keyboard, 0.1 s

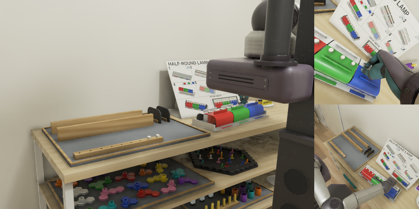R 421 287 1367, 0 100 1, -64 -1 77, 0, tips 16 41 124, 19 51 126, 7 43 69, -10 40 62, -21 39 56. Base. Camera 369, 0 22 98, 100 -1 0

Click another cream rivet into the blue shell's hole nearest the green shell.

> middle 0 0 -1 ring 0 0 -1 little 0 1 -1
